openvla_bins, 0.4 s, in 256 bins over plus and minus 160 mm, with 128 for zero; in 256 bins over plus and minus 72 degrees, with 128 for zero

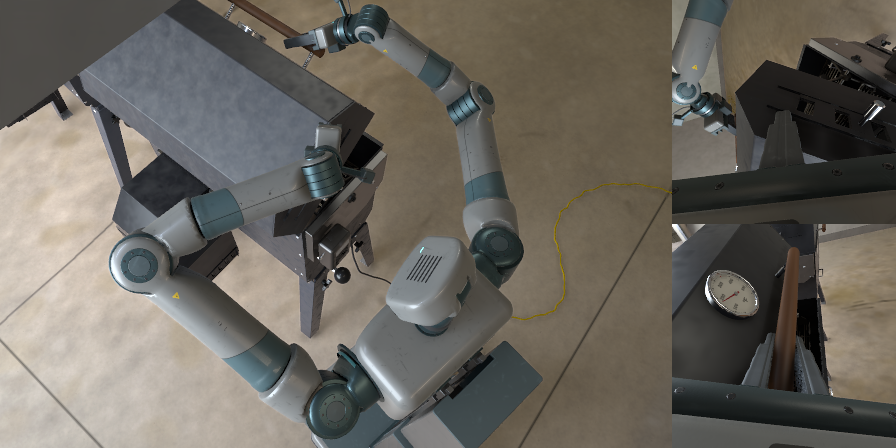R -115 -490 1342, -77 -8 64, 58 -50 64, 27. L -8 -188 1130, 7 -39 92, -9 91 40, 0. Camera 2349, 2 -44 -90

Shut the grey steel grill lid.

132 126 142 127 128 128 0 131 121 137 129 128 128 0
